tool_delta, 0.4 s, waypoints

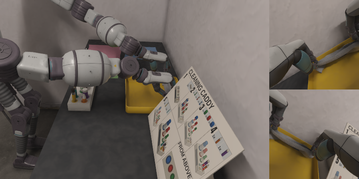R 190 535 792, 43 90 2, 90 -43 1, 0, tips 24 56 149, 31 74 154, 6 63 153. L 197 533 997, 43 90 1, -90 43 -3, 0, tips 21 -42 152, 30 -59 154, 7 -55 152. Base. Camera 611, 3 54 84, 100 -6 0

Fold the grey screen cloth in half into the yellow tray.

R500473509500500499500t500519491i499482493m500494497 L500528509500500500500t503471489i499519491m500504496 B500500500
